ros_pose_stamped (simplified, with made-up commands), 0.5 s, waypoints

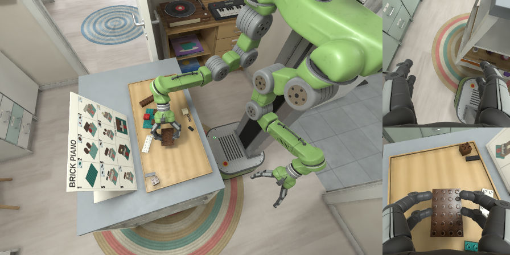R 549 71 68, 12 62 -78, 98 -20 0, 46, tips 18 -31 130, 18 31 131, -18 35 131, -18 -35 131. L 168 421 -10, 52 16 -84, 27 -96 -2, 126, tips 18 74 147, 18 -74 147, -18 -74 147, -18 74 147. Base. Camera 547 442 835, -15 -46 -88, -96 29 1
right_pose: {position: {x: 0.5486, y: 0.0715, z: 0.0677}, orientation: {x: -0.729, y: -0.598, z: -0.256, w: 0.212}}
right_gripper: {position: 0.0457}
right_thumb: {thumb_x: 0.0184, thumb_y: -0.0310, thumb_z: 0.1303}
right_index: {index_x: 0.0184, index_y: 0.0307, index_z: 0.1306}
right_middle: {middle_x: -0.0184, middle_y: 0.0352, middle_z: 0.1313}
right_ring: {ring_x: -0.0184, ring_y: -0.0349, ring_z: 0.1312}
left_pose: {position: {x: 0.1678, y: 0.4213, z: -0.0100}, orientation: {x: -0.949, y: -0.131, z: -0.282, w: 0.047}}
left_gripper: {position: 0.1261}
left_thumb: {thumb_x: 0.0184, thumb_y: 0.0740, thumb_z: 0.1466}
left_index: {index_x: 0.0184, index_y: -0.0741, index_z: 0.1465}
left_middle: {middle_x: -0.0184, middle_y: -0.0741, middle_z: 0.1465}
left_ring: {ring_x: -0.0184, ring_y: 0.0741, ring_z: 0.1465}
base: {forward: 0.0000, left: 0.0000, turn_left: 0.000}

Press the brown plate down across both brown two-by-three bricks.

right_pose: {position: {x: 0.5765, y: -0.0361, z: 0.0694}, orientation: {x: -0.757, y: -0.569, z: -0.255, w: 0.195}}
right_gripper: {position: 0.0460}
right_thumb: {thumb_x: 0.0184, thumb_y: -0.0305, thumb_z: 0.1308}
right_index: {index_x: 0.0184, index_y: 0.0314, index_z: 0.1314}
right_middle: {middle_x: -0.0184, middle_y: 0.0154, middle_z: 0.1244}
right_ring: {ring_x: -0.0184, ring_y: -0.0157, ring_z: 0.1252}
left_pose: {position: {x: 0.1677, y: 0.4212, z: -0.0099}, orientation: {x: -0.949, y: -0.130, z: -0.283, w: 0.048}}
